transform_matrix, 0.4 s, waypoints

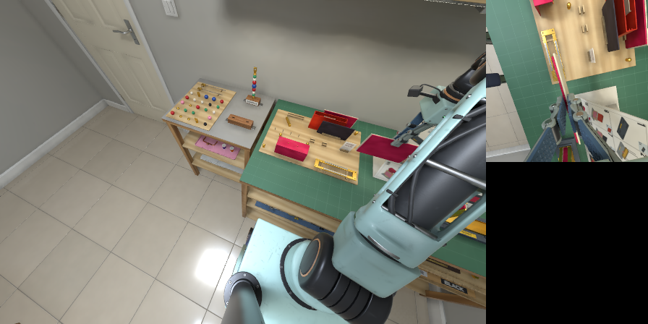R 550 -201 260, 0 1 -100, 100 5 0, 6. Base. Camera -18 162 720, 48 21 -85, 40 -91 0
matrix: -0.049 0.999 0.000 0.550 0.999 0.049 0.007 -0.201 0.007 0.001 -1.000 0.260; gripper: 0.006
base: 0.000 0.000 0.000

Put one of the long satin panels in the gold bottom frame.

matrix: -0.049 0.999 0.000 0.550 0.999 0.049 0.007 -0.200 0.007 0.001 -1.000 0.260; gripper: 0.000
base: 0.000 -0.066 -0.001
